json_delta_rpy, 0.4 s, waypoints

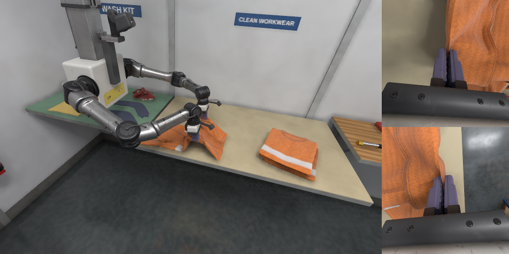R 644 -125 920, 16 0 -99, -1 -100 0, 4. L 646 117 919, 16 0 -99, -1 -100 0, 4. Base. Camera 789 -926 1555, -18 80 -57, 97 25 5

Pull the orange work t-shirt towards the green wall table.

{"right": {"position": {"x": -67.6, "y": -0.5, "z": -1.2}, "rotation": {"roll": 0.0, "pitch": 4.5, "yaw": 0.0}, "grip": 0.00}, "left": {"position": {"x": -68.2, "y": -0.4, "z": -1.2}, "rotation": {"roll": 0.3, "pitch": 4.5, "yaw": 0.0}, "grip": 0.00}, "base": {"forward": -0.1, "left": -0.2, "turn_left": 0.0}}
